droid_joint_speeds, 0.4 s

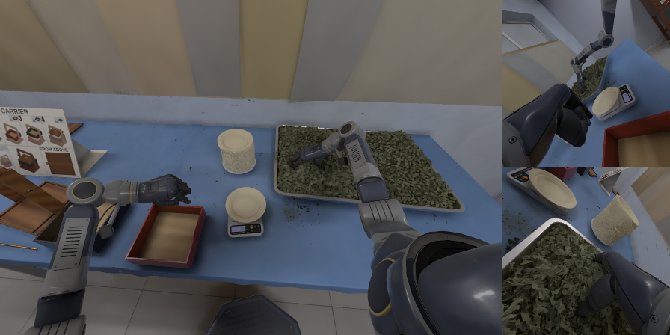R joints 44 57 -37 47 67 -88 -85, 578 -361 803, 7 -3 -100, 39 92 0, 95, tips 15 -9 124, 21 102 125, 4 102 125, -12 102 122, -28 102 104. L joints 56 38 -56 92 96 -86 -73, 452 118 899, 15 -49 -86, 1 87 -49, 0, tips 21 -44 80, 17 -47 124, 6 -43 75, -10 -40 66, -22 -38 60. Torso joints 522. Base. Head -12 47. Camera 111 -17 1383, 67 -14 -73, -21 -98 0

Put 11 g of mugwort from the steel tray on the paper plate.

[-0.01, 0.02, -0.03, 0.00, -0.04, -0.01, 0.03, 0.13, 0.001, 0.018, 0.003, 0.000, -0.014, 0.000, 0.000, -0.012, 0.000, 0.000, -0.012, 0.000, 0.000, -0.005, 0.001, 0.00, 0.00, 0.00, 0.00, 0.00, 0.00, 0.00, 1.00, 0.000, 0.000, 0.000, 0.000, 0.000, 0.000, 0.000, 0.000, 0.000, 0.000, 0.000, 0.000, 0.000, 0.000, 0.000, 0.000, 0.000, 0.000, 0.000, 0.00, 0.00]
